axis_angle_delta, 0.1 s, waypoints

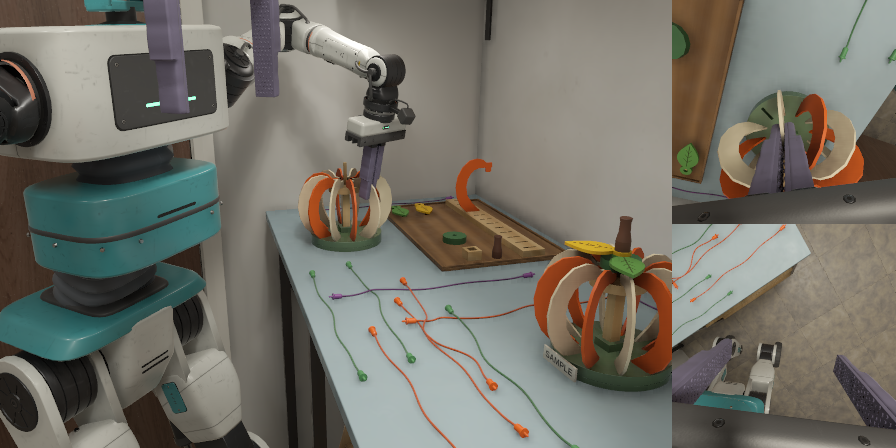R 397 -191 404, 0 0 -100, 0 -100 0, 128. L 221 482 124, -19 7 -98, -34 -94 0, 3. Base. Camera 770 -661 459, -46 84 -30, 88 47 -2

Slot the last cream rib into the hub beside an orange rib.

right position: 0.0 0.0 0.0
left position: 0.0 0.0 0.0; rotation: 0.98 -0.21 0.02 0.3; gripper: 2.4
base: 0.0 0.0 0.0
